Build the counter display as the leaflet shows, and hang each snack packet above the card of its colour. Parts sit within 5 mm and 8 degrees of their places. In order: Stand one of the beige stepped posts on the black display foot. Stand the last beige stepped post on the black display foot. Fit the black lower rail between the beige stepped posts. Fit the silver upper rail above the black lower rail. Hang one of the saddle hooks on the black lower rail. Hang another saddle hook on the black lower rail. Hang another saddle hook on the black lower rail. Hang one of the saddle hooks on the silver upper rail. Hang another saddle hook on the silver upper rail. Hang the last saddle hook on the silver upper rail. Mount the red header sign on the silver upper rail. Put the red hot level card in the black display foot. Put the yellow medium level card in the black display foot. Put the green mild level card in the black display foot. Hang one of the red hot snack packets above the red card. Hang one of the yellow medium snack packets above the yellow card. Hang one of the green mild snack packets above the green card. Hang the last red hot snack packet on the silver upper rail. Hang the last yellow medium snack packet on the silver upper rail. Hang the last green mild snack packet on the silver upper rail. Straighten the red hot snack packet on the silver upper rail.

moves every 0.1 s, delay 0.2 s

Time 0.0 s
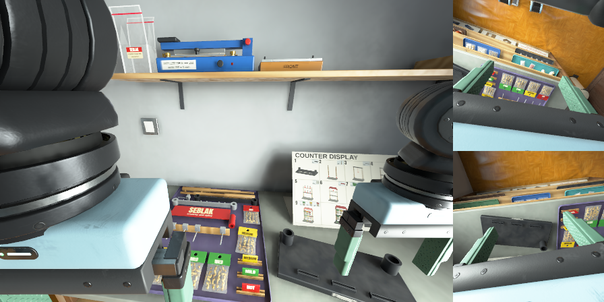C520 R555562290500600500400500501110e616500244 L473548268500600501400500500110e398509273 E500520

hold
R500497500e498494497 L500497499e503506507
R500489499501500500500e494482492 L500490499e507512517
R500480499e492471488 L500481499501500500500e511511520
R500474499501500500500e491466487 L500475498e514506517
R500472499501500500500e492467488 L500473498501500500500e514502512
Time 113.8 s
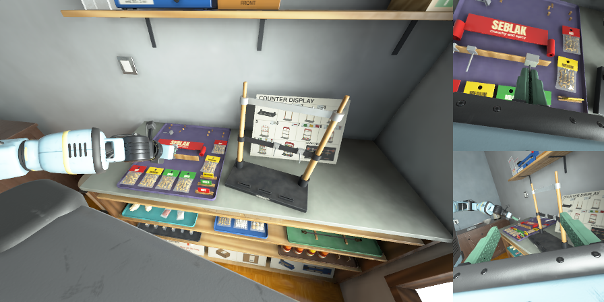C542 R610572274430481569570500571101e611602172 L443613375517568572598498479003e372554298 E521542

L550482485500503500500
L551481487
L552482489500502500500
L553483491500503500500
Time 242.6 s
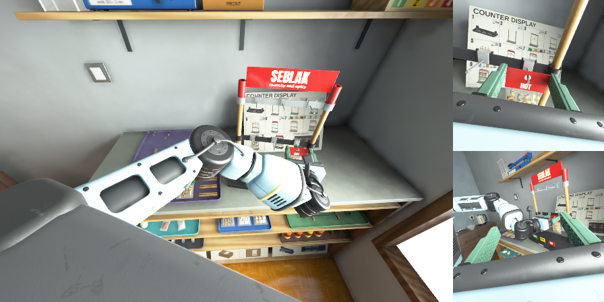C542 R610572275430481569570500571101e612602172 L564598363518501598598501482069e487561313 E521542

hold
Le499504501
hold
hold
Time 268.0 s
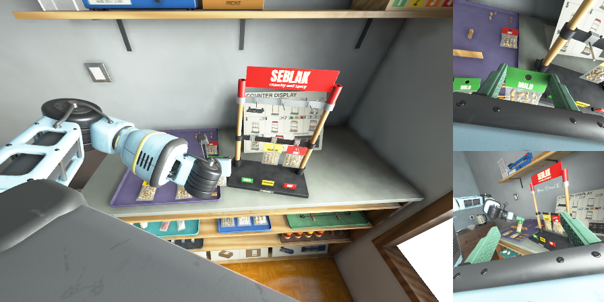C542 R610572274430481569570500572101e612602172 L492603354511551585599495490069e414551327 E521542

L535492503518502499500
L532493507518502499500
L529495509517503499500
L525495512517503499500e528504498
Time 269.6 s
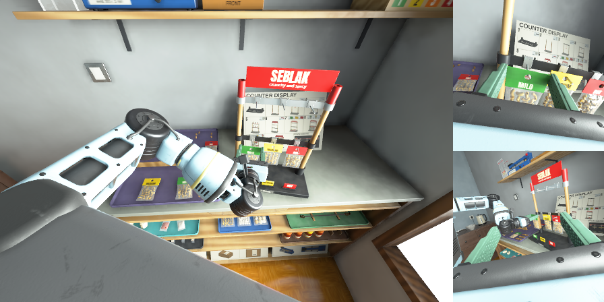C542 R610572274430481569570500571101e612602172 L521597363518499598598500482069e449559329 E521542

L501501507
L502500509
L502501511
L502501513
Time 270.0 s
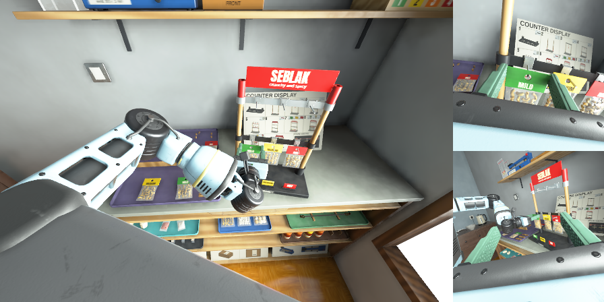C542 R610572274430481569570500571101e612602172 L521597366517500599599500483069e449559329 E521542

L502501513
L502502509
L501502505
hold
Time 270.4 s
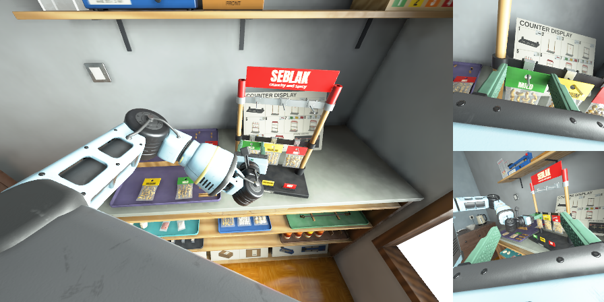C542 R610572274430481569570500571101e611602172 L522598372517500599599500483069e448559329 E521542

hold
hold
L500501500500500500510
L500501500500500500506
hold
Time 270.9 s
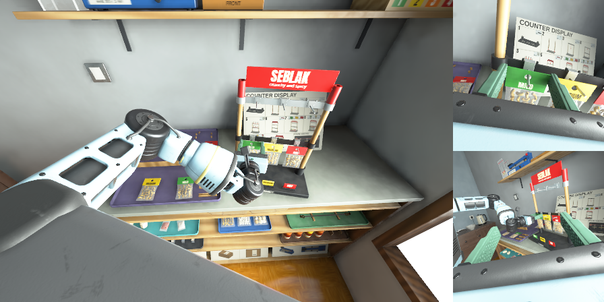C542 R610572274430481569570500571101e612602172 L522598372517500599599500483069e449559329 E521542

hold
L500500498
L499499494
L497500487
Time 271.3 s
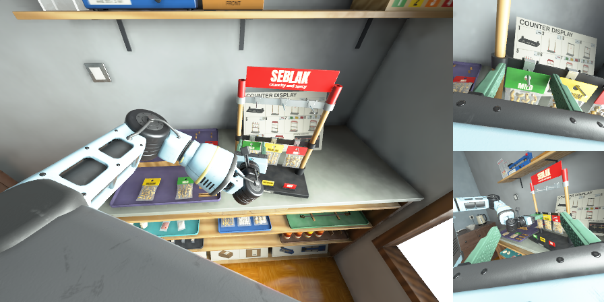C542 R610572274430481569570500571101e611602172 L522598372517500599599500483075e449559329 E521542

L495500480499500500500
L492501476496500500500e497497500
L488502476493499500500
L483504479489498501500
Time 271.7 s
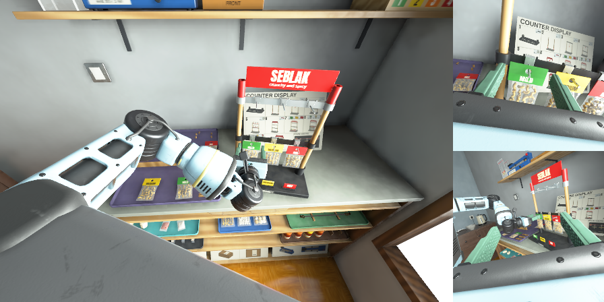C542 R610572274430481569570500571101e611602172 L521599365517502598598499483075e448560329 E521542

L478508484485498501500
L475507490483498501500
L472507497482498501500
L469508504482498501500
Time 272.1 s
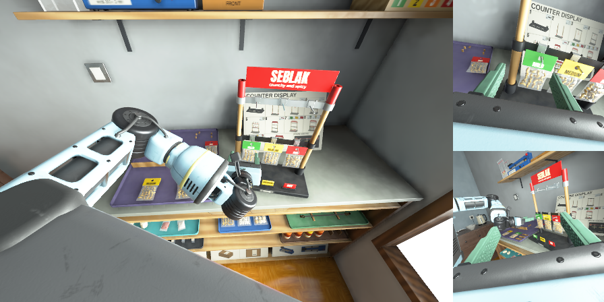C542 R610572274430481569570500571101e611602172 L513601357515520597599497485075e442559329 E521542

L467509509481498501500
L465509513481497501500
L463509517482497501500e457485492
L462509519482498501500
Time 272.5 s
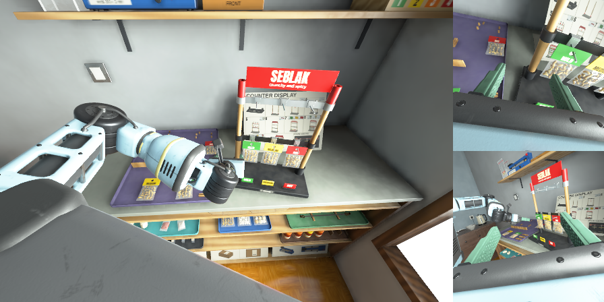C542 R610572274430481569570500571101e611602172 L501604358512543589599495489075e425555329 E521542

L460509521482498501500
L458509522482498501500
L456509522482498501500
L455509520482498501500
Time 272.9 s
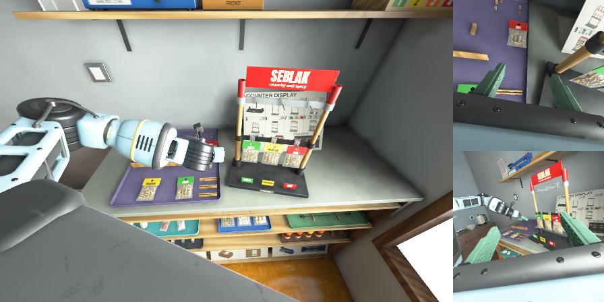C542 R610572274430481569570500571101e611602172 L482608367508569572600494494075e406549324 E521542

L456509517483498501500
L463507513485499501500
L473505509490499501500
L485502505494499500500e496496497
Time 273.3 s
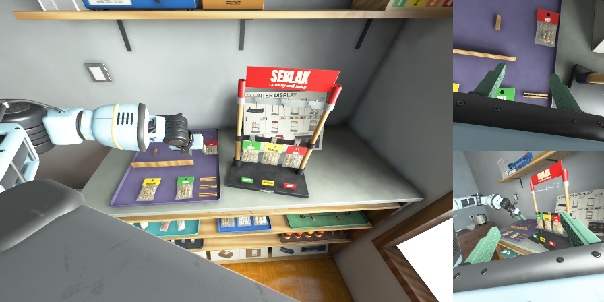C542 R610572274430481569570500571101e612602172 L465612375506584555600494498075e393547317 E521542

L494501501
hold
hold
hold
